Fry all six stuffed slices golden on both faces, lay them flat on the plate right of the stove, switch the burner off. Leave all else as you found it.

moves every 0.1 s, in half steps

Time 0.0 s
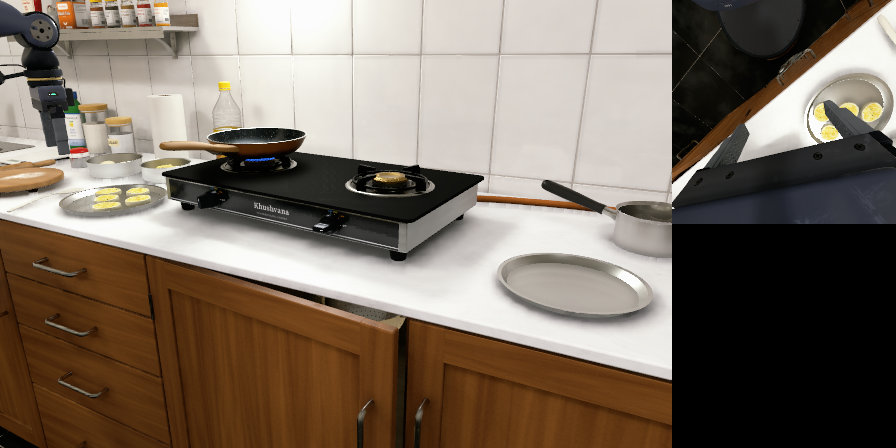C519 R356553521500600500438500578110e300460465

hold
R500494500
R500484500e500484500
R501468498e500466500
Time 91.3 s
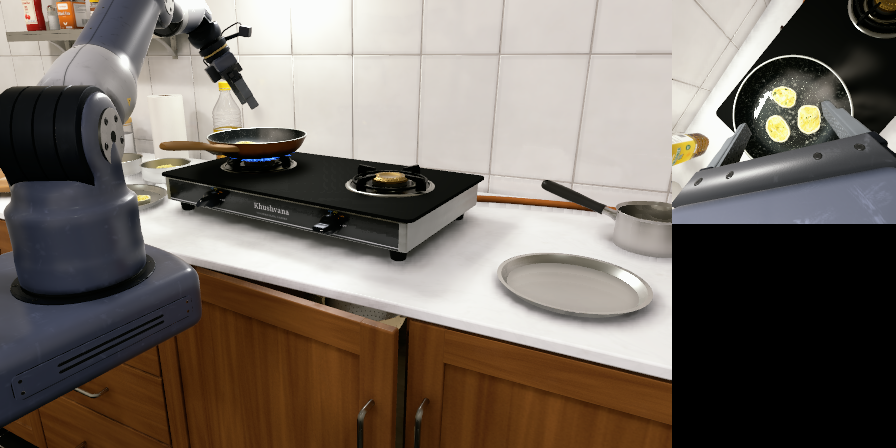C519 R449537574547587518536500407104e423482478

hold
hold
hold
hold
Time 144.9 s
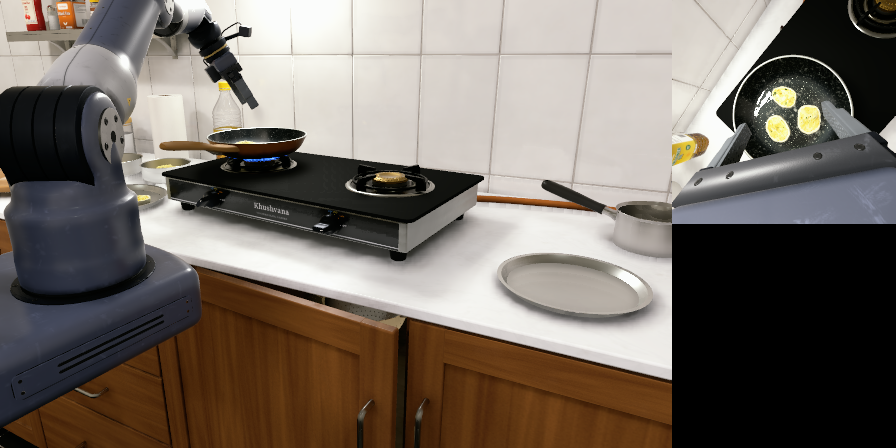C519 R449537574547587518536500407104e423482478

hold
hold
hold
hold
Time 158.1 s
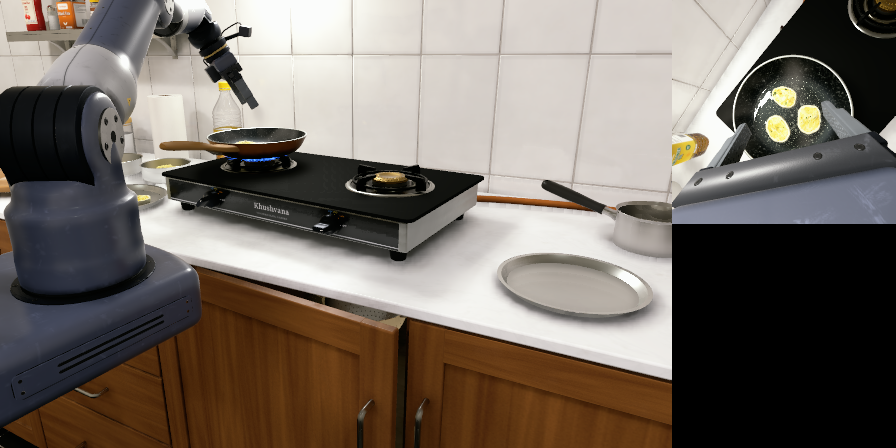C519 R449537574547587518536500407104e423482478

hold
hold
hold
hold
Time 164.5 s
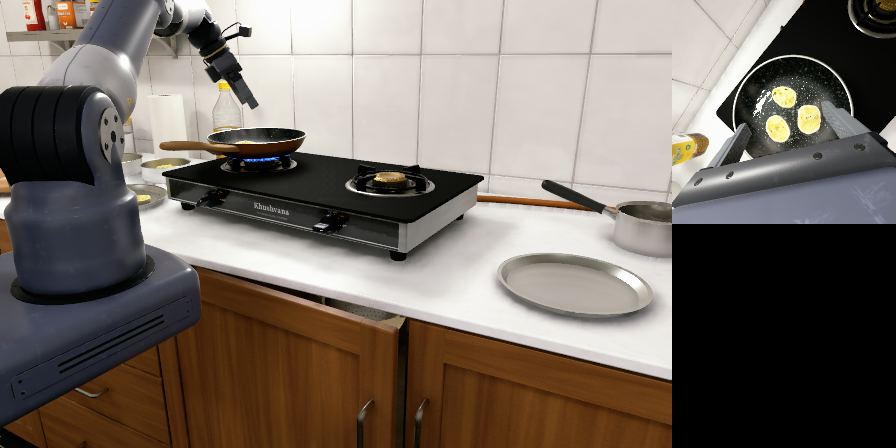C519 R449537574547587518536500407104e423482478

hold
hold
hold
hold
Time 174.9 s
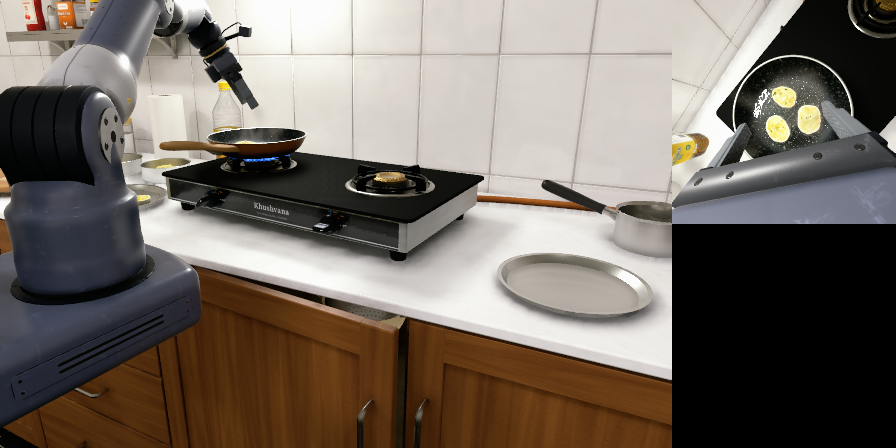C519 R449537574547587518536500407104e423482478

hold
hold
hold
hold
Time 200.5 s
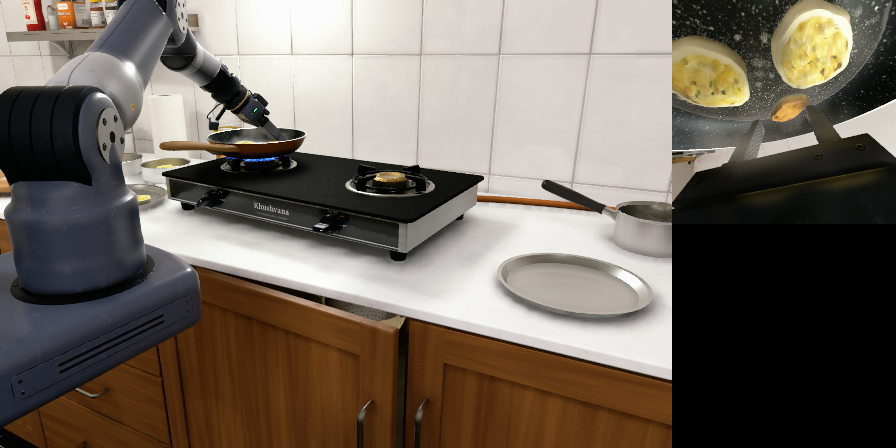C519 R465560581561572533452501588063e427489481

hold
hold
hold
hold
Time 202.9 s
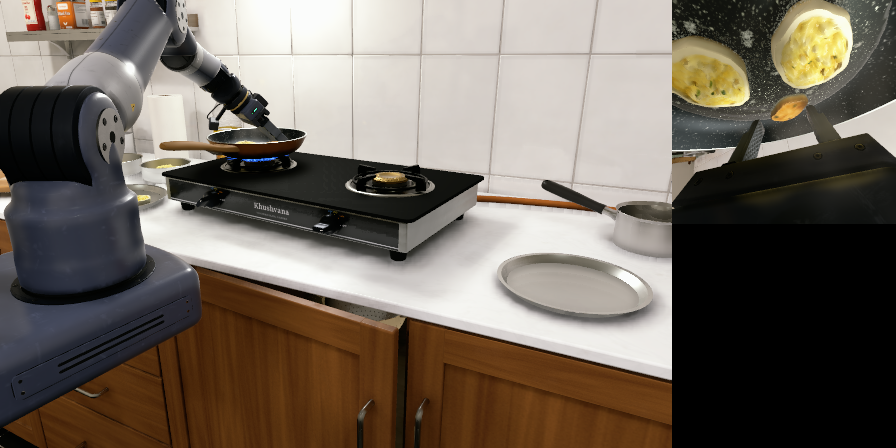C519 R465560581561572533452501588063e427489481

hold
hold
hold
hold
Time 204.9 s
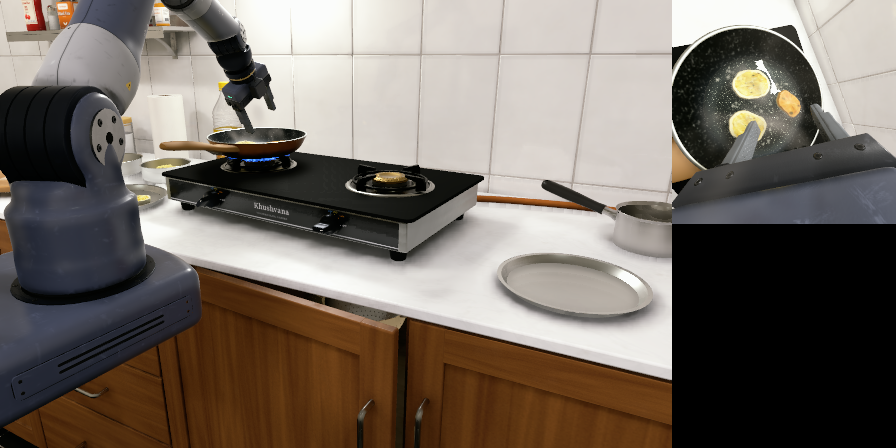C519 R455546571516581556562447558075e434461462

R480516478528546567500
R481518481526540566500
R484518483520534560500
R488516484515526553500
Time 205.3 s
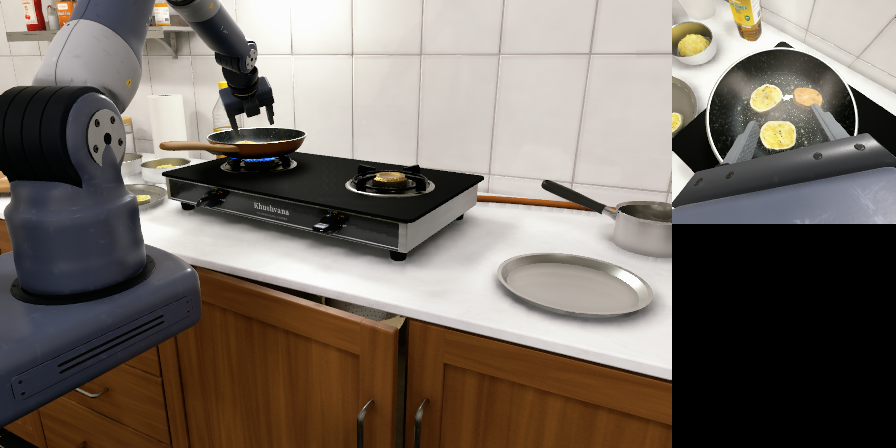C519 R451550567498573568594479525075e438458458

R490512490510518541500
R492508494506512528500
R496504495503504515500
hold
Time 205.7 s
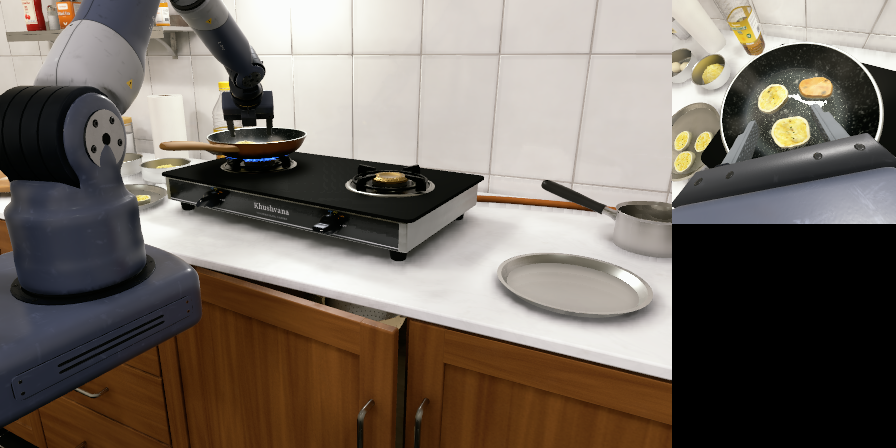C519 R450553566489568572599500515075e440459458

hold
R499496497
hold
hold
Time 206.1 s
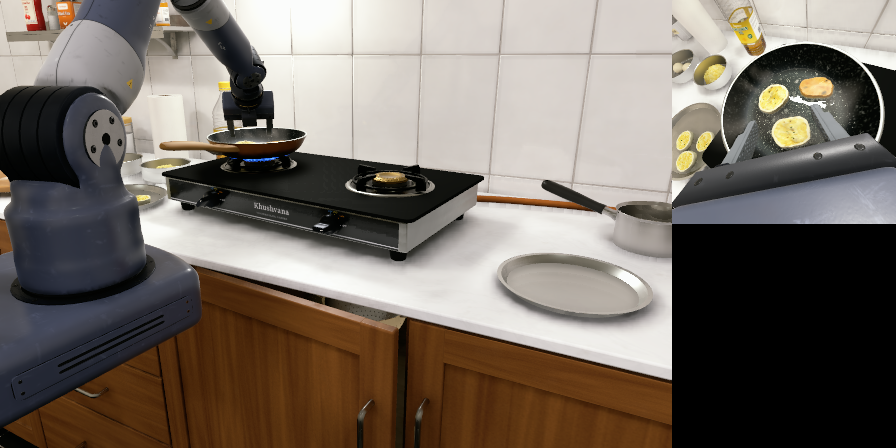C519 R450553566489568572599500515075e440459458

R499498497
hold
R499498497
R499498497
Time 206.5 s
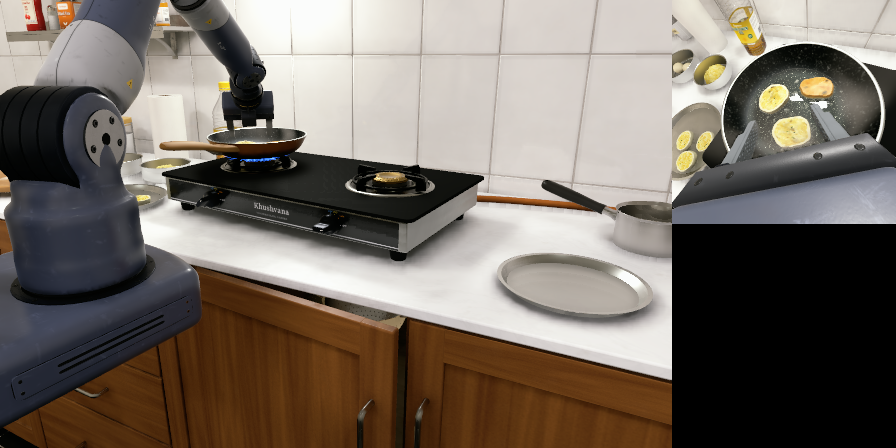C519 R449553566489568572599500515075e440459458

hold
hold
hold
hold
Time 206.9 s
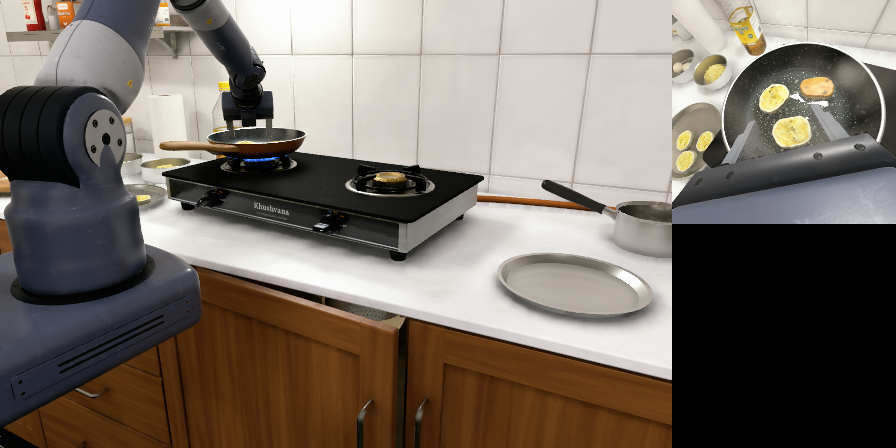C519 R449553566489568572599500515075e440459458

hold
R502504496
R502514496
R502524496
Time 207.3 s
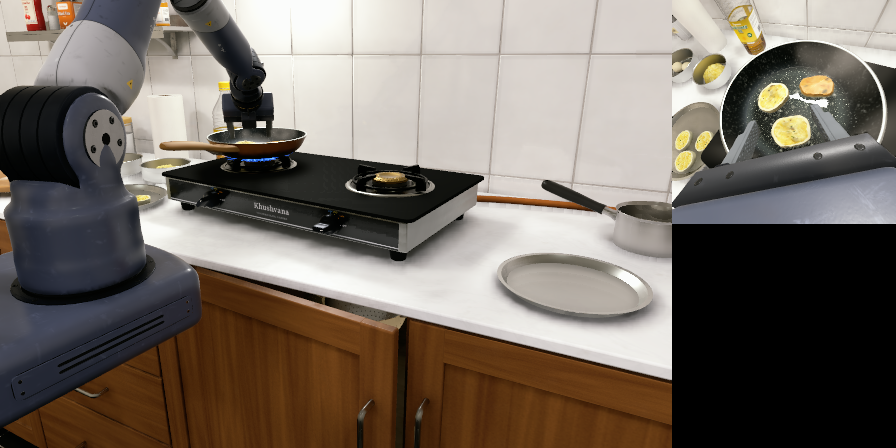C519 R449555566489568572599500515075e440460459

R500530496
R500534496
R501532498
R501522498
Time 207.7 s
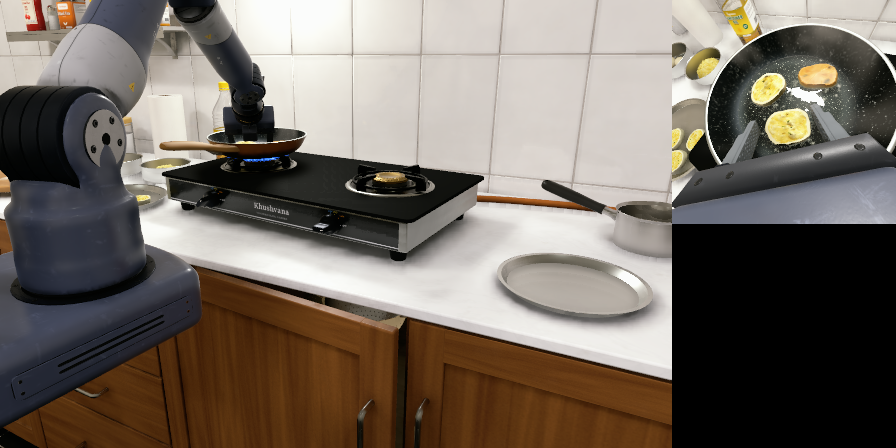C519 R449562566489568572599500515075e441463462

R501514498
hold
hold
hold
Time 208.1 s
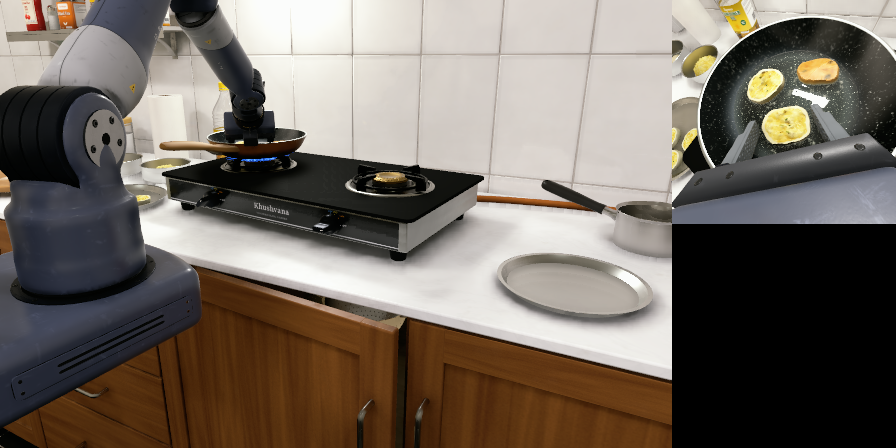C519 R450564565489568572599500515075e441464463

R499498497502500501469
hold
hold
hold
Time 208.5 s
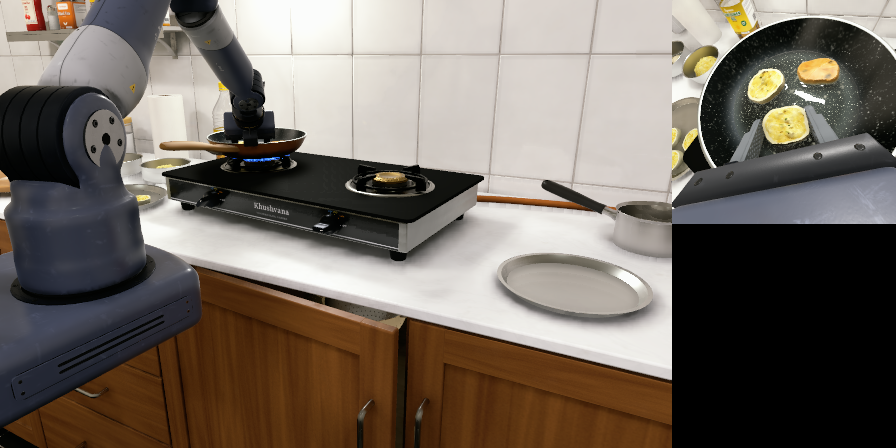C519 R449564565489568572599500515055e441464463

hold
hold
hold
hold
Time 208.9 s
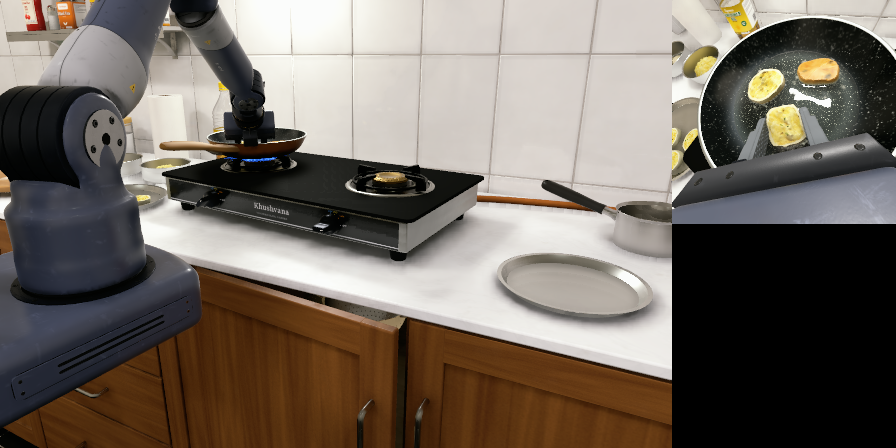C519 R449564565489568572599500515045e441464463

hold
R501492498
R501484498
R501470498501500498500
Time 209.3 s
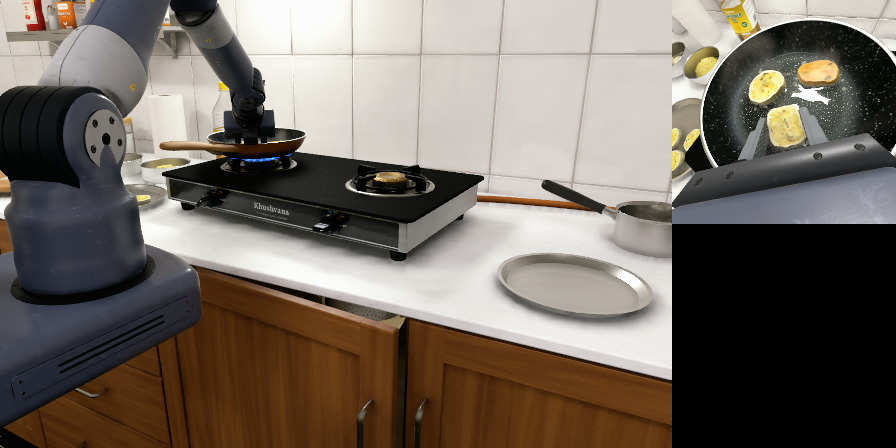C519 R450563566489568572599500515045e441463462

R500462496501496494500
R499460497503484481500
R501466498506470467500
R500472500510454451500
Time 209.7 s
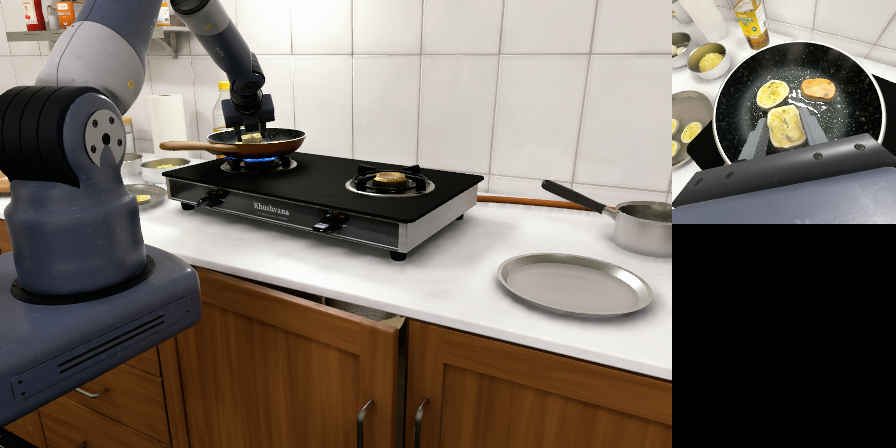C519 R449555566489568573595486527045e440460459

R502476501513442437500
R501476503514436431500
R501478503514434428500
R501480503514436426500
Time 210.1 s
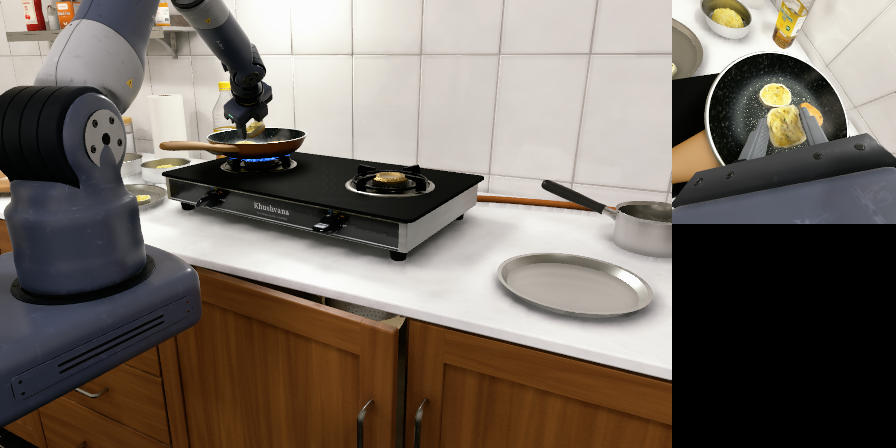C519 R450550567489566574555442560045e440458458

R501480503515436424500
R500486500514436426500
R502492501514436426500
R501502503517436425500
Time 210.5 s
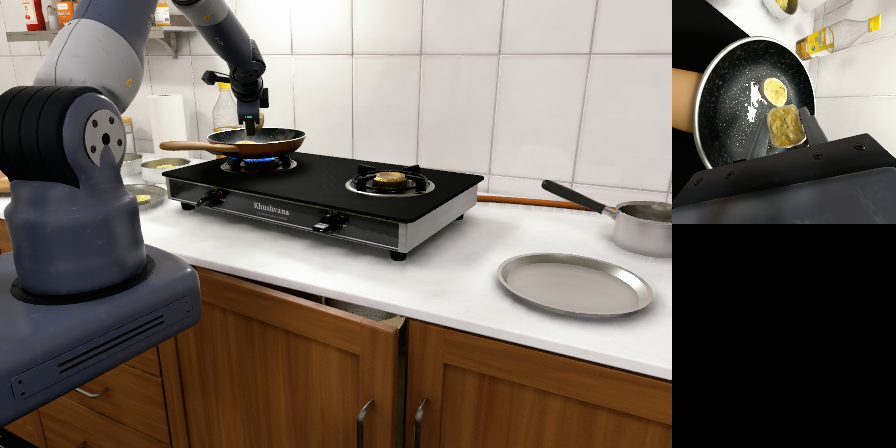C519 R450548568489564576484424563045e440458457

R501510503516436423500
R502514501515438424500
R501516503515438424500
R501516503516438423500
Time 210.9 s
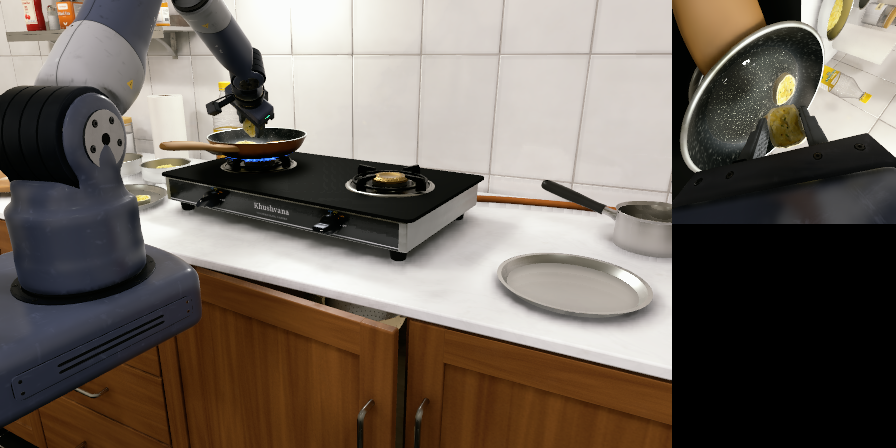C519 R450551569488562577421447530045e441460459

R501516503515442424500
R500520500513448432500
R500522500511458445500
R503526499508474464500
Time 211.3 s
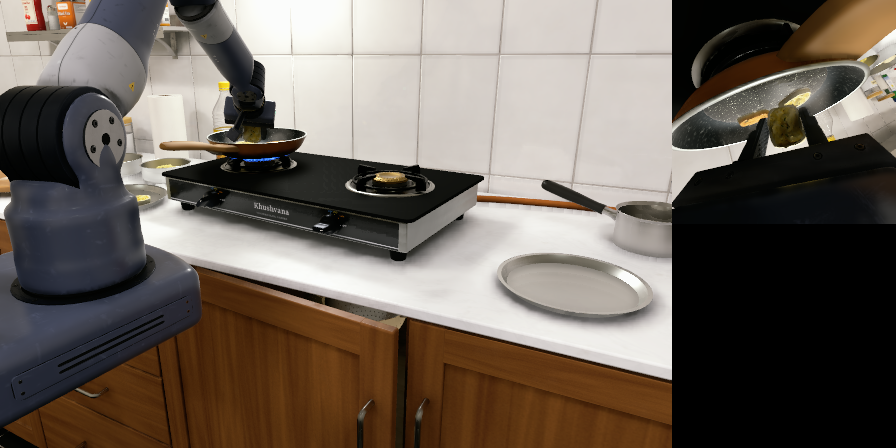C519 R450556570488561579401492491045e441462462

R501530498505488482500
R499524497501494494500
R500514496
R503504490
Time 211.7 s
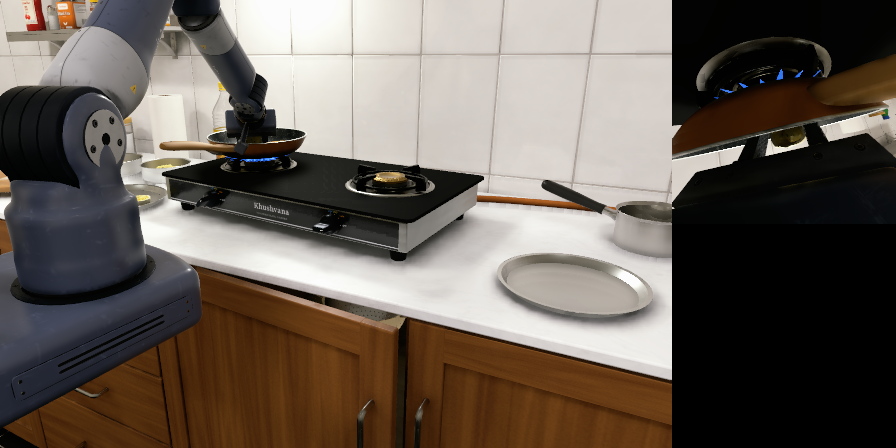C519 R450561570488560579401500485045e442465464

R503500486500500500526
R503498481
R503498481
R502498488
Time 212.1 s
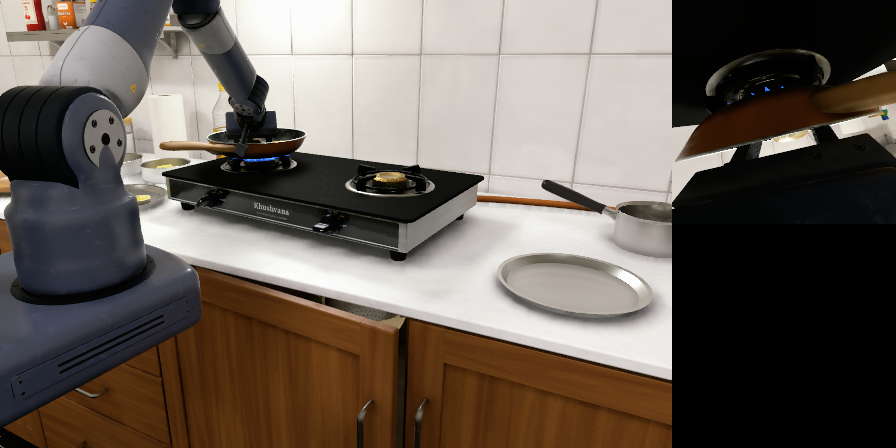C519 R450562567488561579401500485064e442464463

R500498491
hold
hold
hold
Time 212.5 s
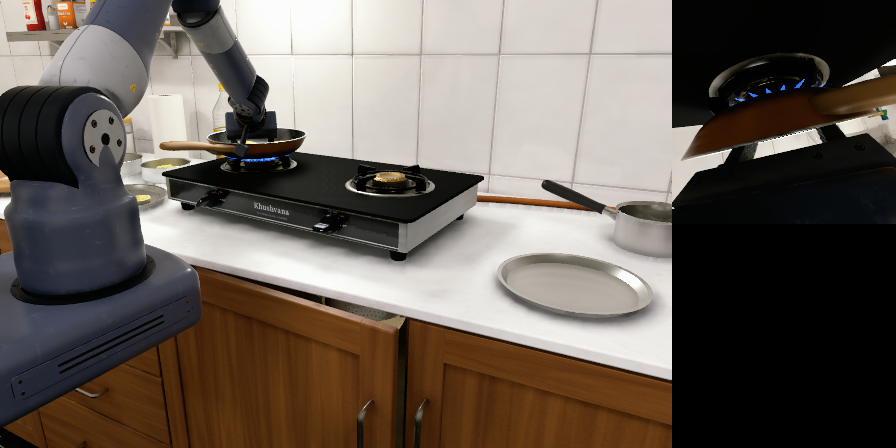C519 R450562566488561579401500485071e442464462

hold
hold
R499496497
R499488497
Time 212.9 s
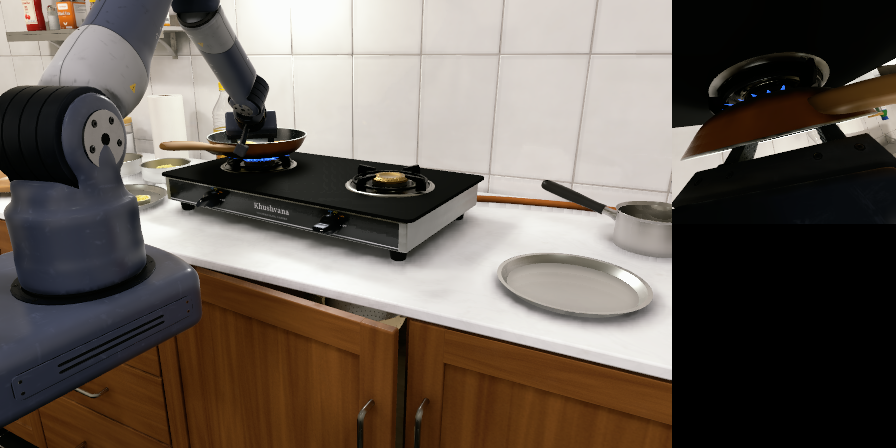C519 R450561566488561579401500485071e442464462

R501478498501502503504
R501466498499506511500
R497458501496512520500
R494452506494520537500
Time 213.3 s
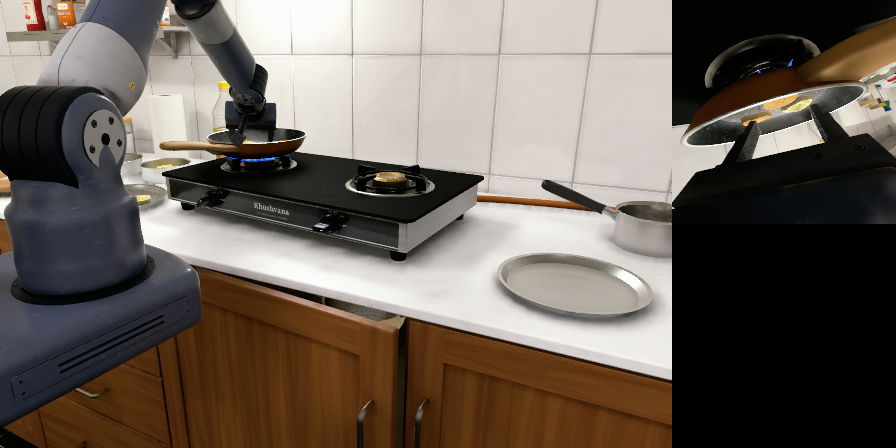C519 R450555566487560579401492490075e442461460

R491454509490526553500
R492460511485534567500
R490466515479540577500
R489472517476542580500
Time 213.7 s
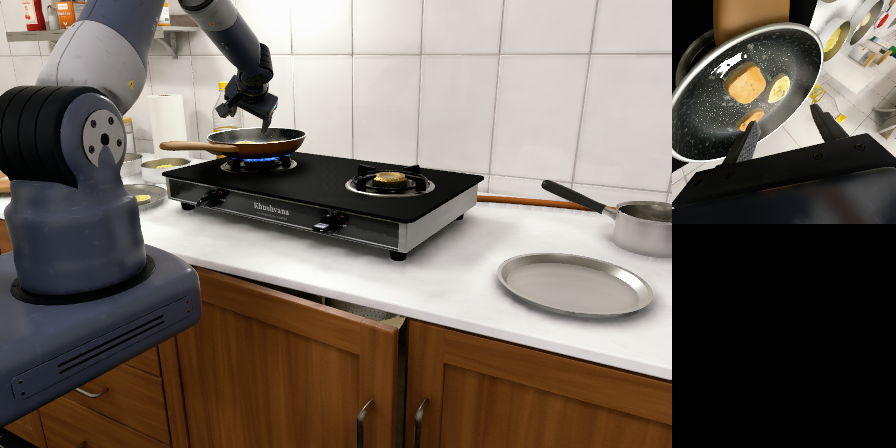C519 R448546570477560576417448517075e442460458

R489478517471542580500
R490486515470542577500
R492492516467542575500
R489496517464544576500
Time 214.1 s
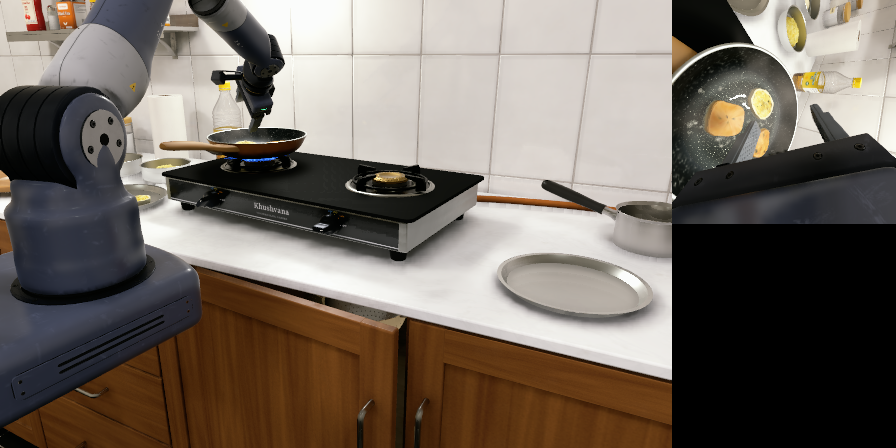C519 R446543574466561572469421552075e444463461

R489504517460544574500
R489510517460542571500
R490514515458542570500
R490518515454542569500
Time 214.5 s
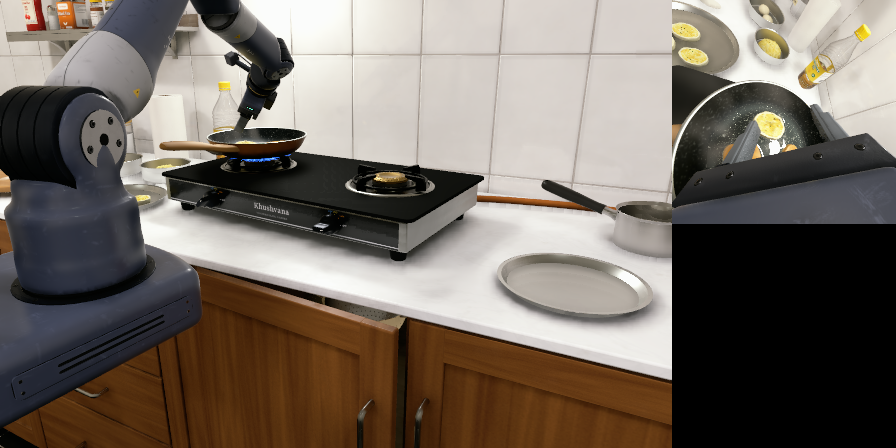C519 R443546578455560566530441575075e447470467

R490522515452542565500
R491524513455536555500
R492522511462530546500
R496516507473522533500
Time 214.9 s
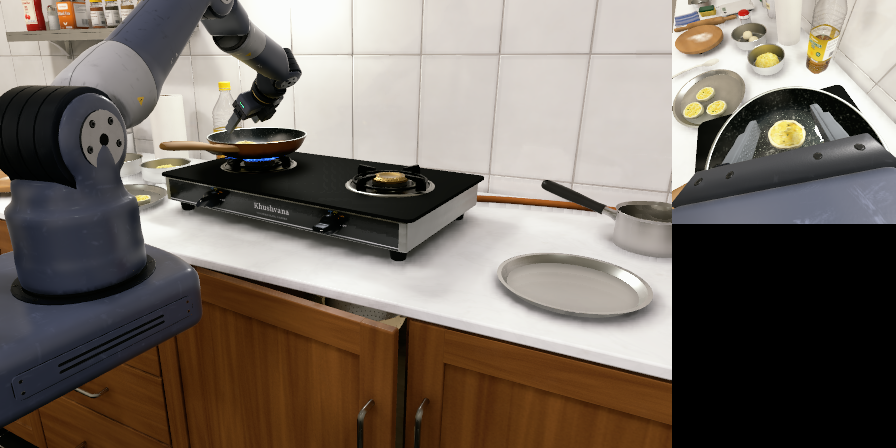C519 R441551582447561559567488573075e449480473

R498508504482514520500
R498502499491508509500
hold
hold
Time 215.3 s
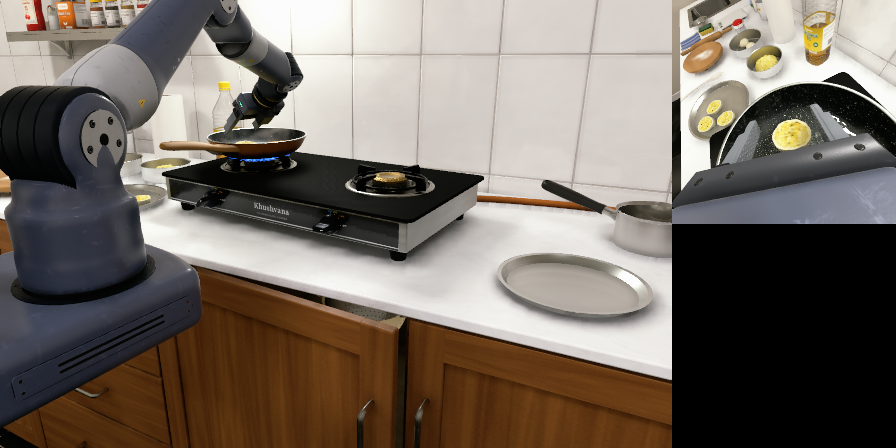C519 R440553582445561558573500569075e449482474

R501498498
hold
hold
hold
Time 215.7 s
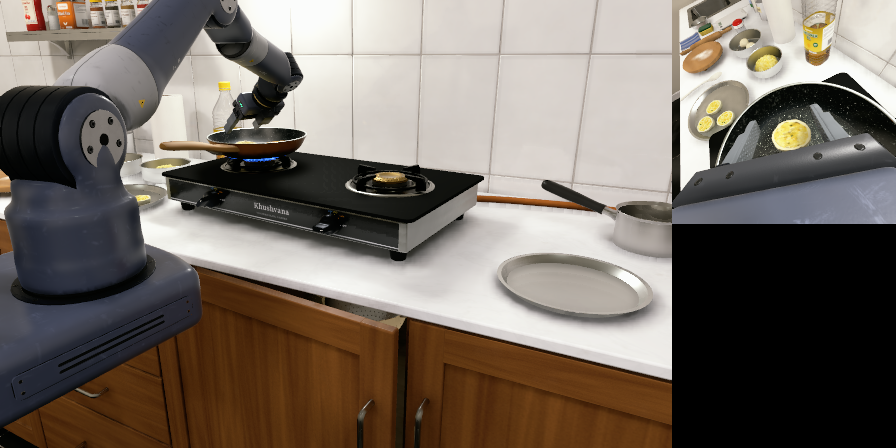C519 R441553582445561558572500569075e449482474

R502504496
R500512496
R500524496
R500530496
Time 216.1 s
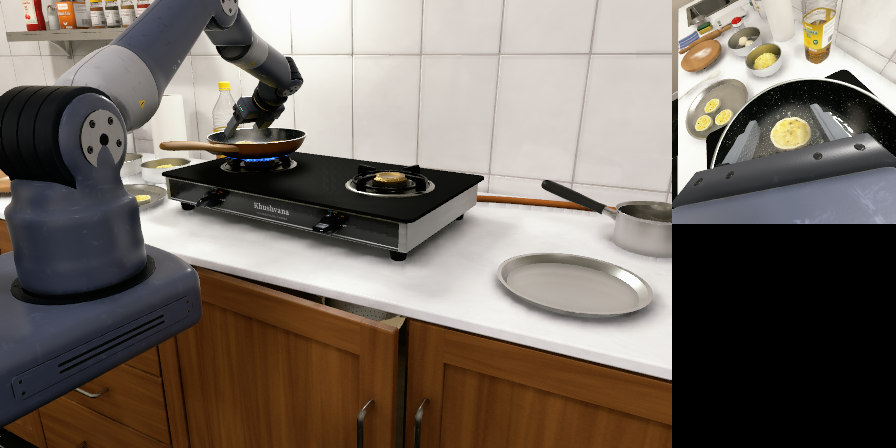C519 R441556582445561558572500569075e449483475

R502534496
R501532498
R501522498
R499512497
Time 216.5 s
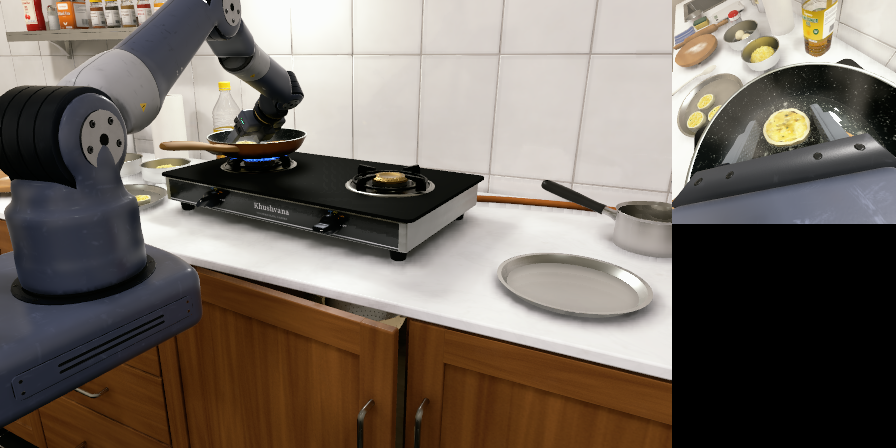C519 R441563582445561558572500569075e450487476

R500504496
hold
hold
R501498498502500501470
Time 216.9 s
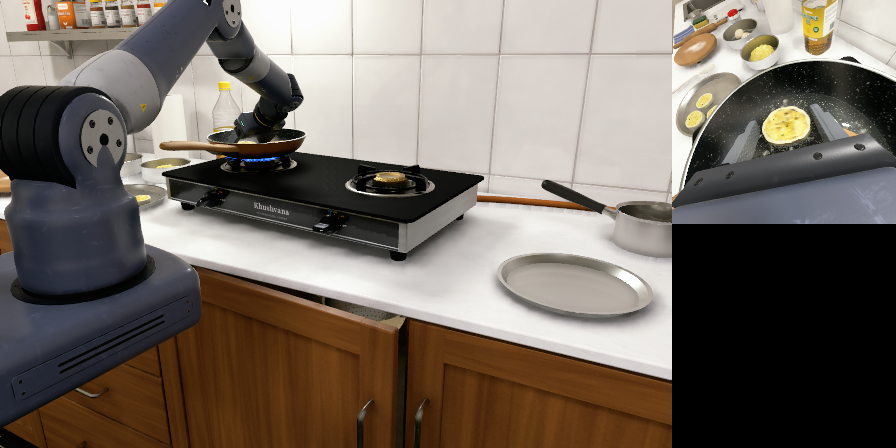C519 R441564582445561558572500569075e450487476

hold
R501498498500500500500
hold
hold
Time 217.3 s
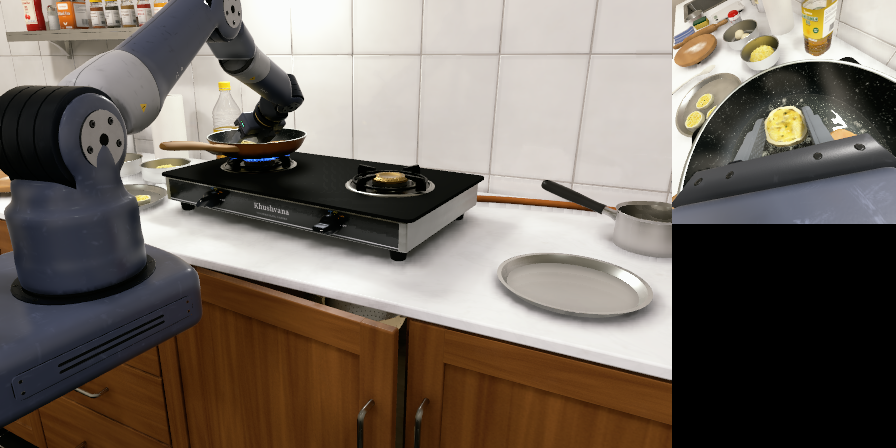C519 R441564582445560558572500569048e450487476

hold
hold
hold
hold
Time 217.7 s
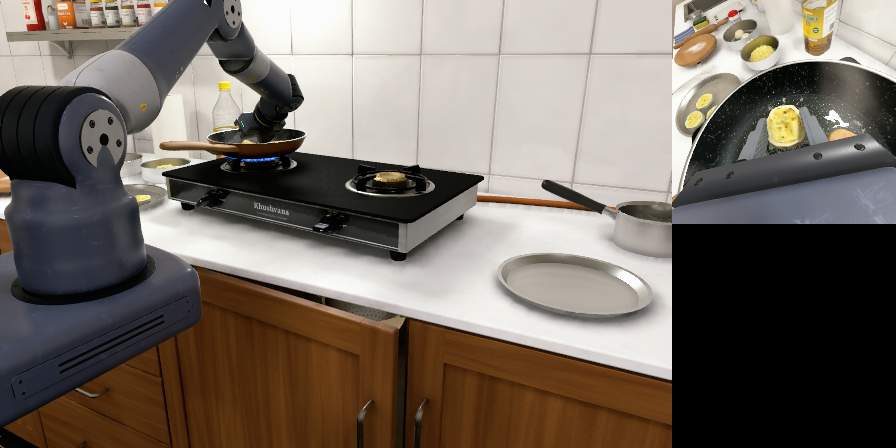C519 R441564582445560558572500569045e450487476

R500490496
R500482496
R502470496501498498500
R501464498505496496500
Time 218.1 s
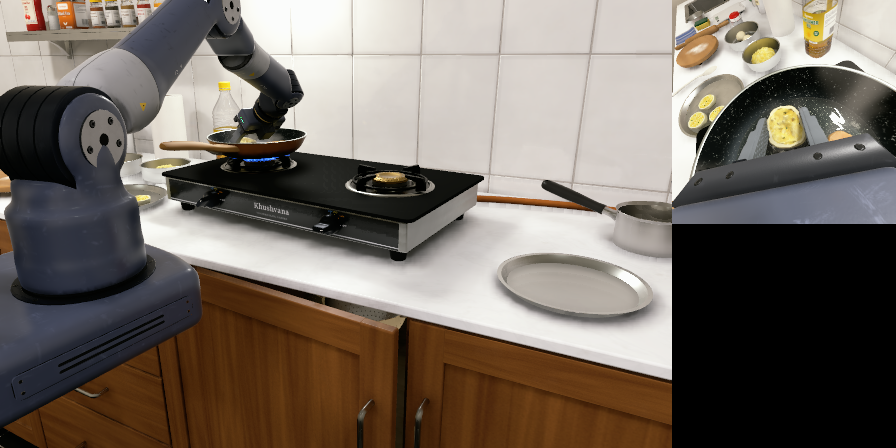C519 R441561582445561558572499569045e450485476

R499460497512486486500
R496464498523472474500
R497470501536458458500
R497478501544446447500
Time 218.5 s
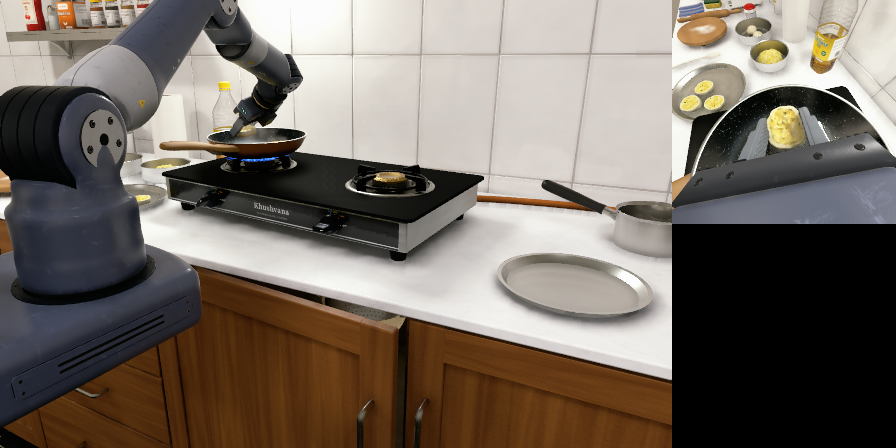C519 R440553583446562557554474580045e449482474

R497478501549440442500
R497478501549440442500
R496478498549438442500
R496482498549436442500
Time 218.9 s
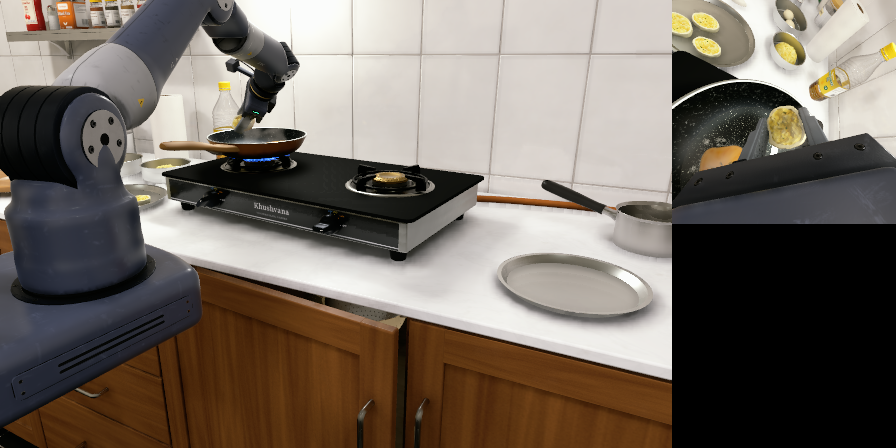C519 R439549583447565555495433574045e448481474

R497488501549436442500
R499494502549434442500
R497502501548434444500
R497510501547434446500
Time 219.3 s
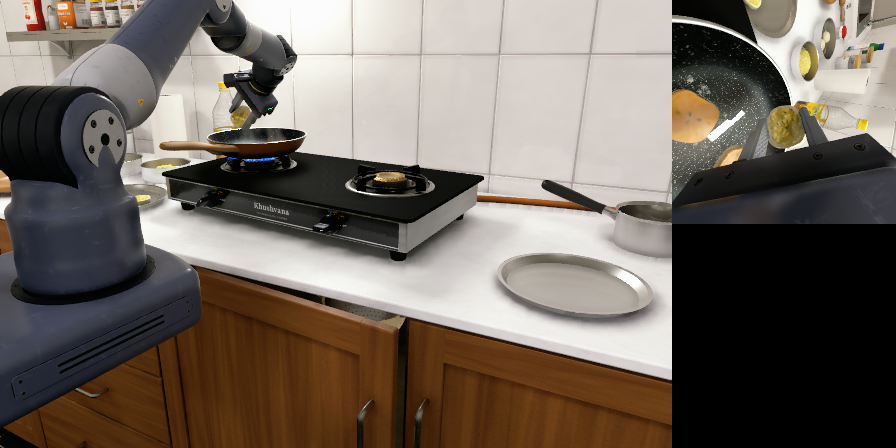C519 R439548584449567553436428529045e447481474

R497514501546434443500
R497516501546432443500
R496514500547432446500
R497518501546432448500
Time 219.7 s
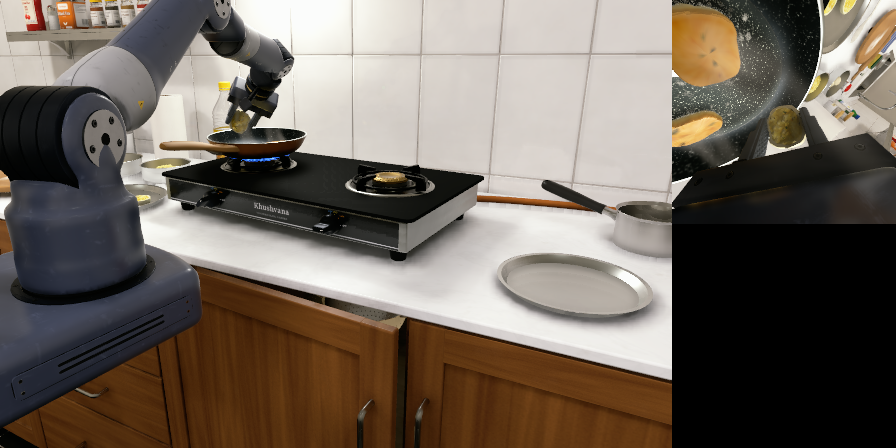C519 R438552585451570552413462468045e446484476

R498520499539442453500
R498522499531452462500
R500526500519468476500
R501530498511484488500
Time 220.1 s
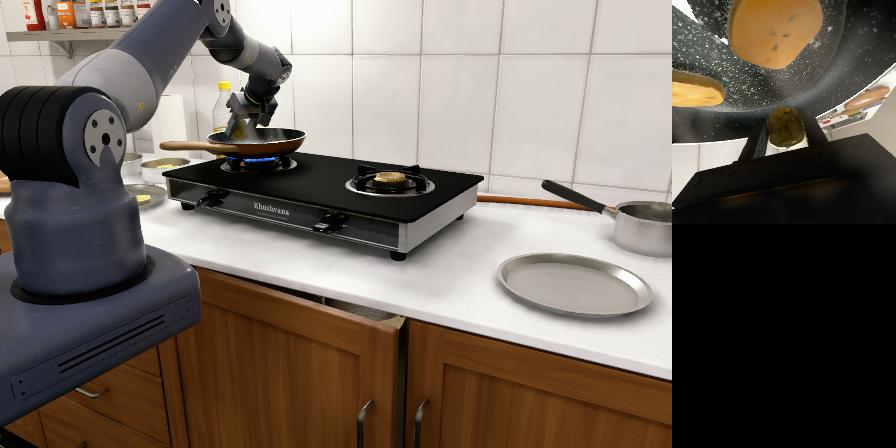C519 R438558585452572550426497433045e446487478

R501524498505494496500
R502514496
R506506492
R509500487500500500526
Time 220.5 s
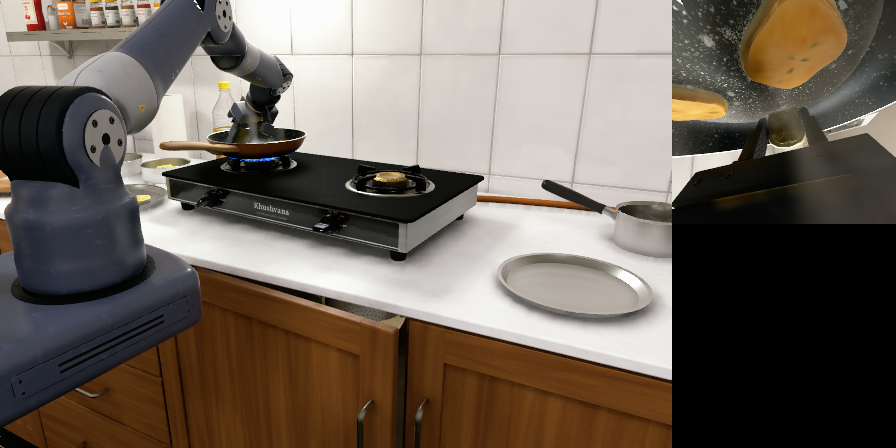C519 R438562585452572550428500431045e446489478

R510496485
R510498485
R508496489
hold
